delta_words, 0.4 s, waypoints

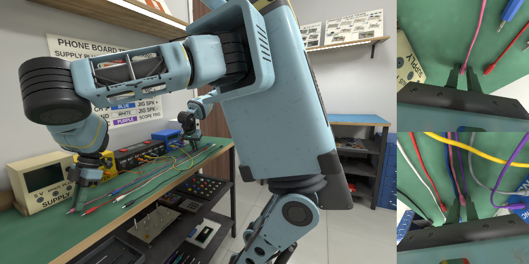R -38 325 1051, 17 90 39, -92 0 40, 15. L -402 328 518, -24 90 -36, 83 0 -55, 19. Base. Camera 1143, -1 22 98, 100 6 0

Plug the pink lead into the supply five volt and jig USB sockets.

R down 5 tipaway 0 close 15 L down 3 tipaway 0 close 19 B500500500
